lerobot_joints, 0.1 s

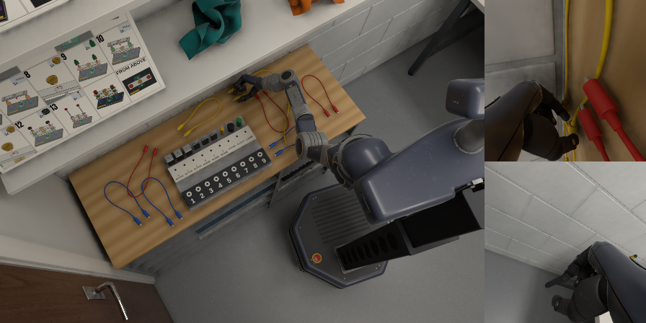R joints 81 50 -34 84 54 -94 -31, 410 -554 248, 0 0 -100, 100 0 0, 11, tips 15 28 124, 15 65 125, 6 43 74, -10 40 66, -21 39 60. L joints 3 38 -17 35 -56 -63 31, 608 364 16, -20 78 -60, -97 -25 0, 11, tips 15 -28 125, 15 -65 125, 6 -44 74, -10 -40 66, -21 -39 60. Torso joints 638. Base. Camera -124 594 1444, 30 -11 -95, -31 -95 1
{"right_j1.pos": 81.2, "right_j2.pos": 49.9, "right_j3.pos": -34.0, "right_j4.pos": 84.4, "right_j5.pos": 53.5, "right_j6.pos": -93.9, "right_j7.pos": -30.9, "right_grip.pos": 12, "right_thumb_x.pos": 14.9, "right_thumb_y.pos": 28.1, "right_thumb_z.pos": 124.3, "right_index_x.pos": 15.2, "right_index_y.pos": 65.0, "right_index_z.pos": 125.3, "right_middle_x.pos": 6.1, "right_middle_y.pos": 43.4, "right_middle_z.pos": 74.2, "right_ring_x.pos": -9.7, "right_ring_y.pos": 40.1, "right_ring_z.pos": 65.9, "right_little_x.pos": -21.5, "right_little_y.pos": 39.0, "right_little_z.pos": 59.6, "left_j1.pos": 3.0, "left_j2.pos": 37.6, "left_j3.pos": -16.7, "left_j4.pos": 35.1, "left_j5.pos": -55.9, "left_j6.pos": -62.7, "left_j7.pos": 31.0, "left_grip.pos": 12, "left_thumb_x.pos": 14.9, "left_thumb_y.pos": -28.0, "left_thumb_z.pos": 124.8, "left_index_x.pos": 15.1, "left_index_y.pos": -64.9, "left_index_z.pos": 125.3, "left_middle_x.pos": 6.2, "left_middle_y.pos": -43.6, "left_middle_z.pos": 74.4, "left_ring_x.pos": -9.8, "left_ring_y.pos": -40.3, "left_ring_z.pos": 66.3, "left_little_x.pos": -21.0, "left_little_y.pos": -39.3, "left_little_z.pos": 59.5, "t1.pos": 638.3, "forward.pos": 0.0, "left.pos": 0.0, "turn_left.pos": 0.0}

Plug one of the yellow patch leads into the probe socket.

{"right_j1.pos": 81.2, "right_j2.pos": 49.9, "right_j3.pos": -34.0, "right_j4.pos": 84.5, "right_j5.pos": 53.5, "right_j6.pos": -93.9, "right_j7.pos": -30.9, "right_grip.pos": 12, "right_thumb_x.pos": 15.0, "right_thumb_y.pos": 27.9, "right_thumb_z.pos": 124.4, "right_index_x.pos": 14.6, "right_index_y.pos": 65.4, "right_index_z.pos": 125.3, "right_middle_x.pos": 6.0, "right_middle_y.pos": 43.5, "right_middle_z.pos": 74.2, "right_ring_x.pos": -9.6, "right_ring_y.pos": 40.2, "right_ring_z.pos": 65.7, "right_little_x.pos": -21.4, "right_little_y.pos": 39.1, "right_little_z.pos": 59.7, "left_j1.pos": 2.8, "left_j2.pos": 37.8, "left_j3.pos": -16.9, "left_j4.pos": 33.3, "left_j5.pos": -56.3, "left_j6.pos": -62.0, "left_j7.pos": 32.6, "left_grip.pos": 12, "left_thumb_x.pos": 15.1, "left_thumb_y.pos": -28.1, "left_thumb_z.pos": 124.8, "left_index_x.pos": 15.5, "left_index_y.pos": -65.8, "left_index_z.pos": 125.8, "left_middle_x.pos": 6.2, "left_middle_y.pos": -43.5, "left_middle_z.pos": 74.7, "left_ring_x.pos": -9.9, "left_ring_y.pos": -40.3, "left_ring_z.pos": 66.8, "left_little_x.pos": -20.7, "left_little_y.pos": -39.3, "left_little_z.pos": 59.5, "t1.pos": 638.3, "forward.pos": -0.1, "left.pos": 0.1, "turn_left.pos": 0.0}
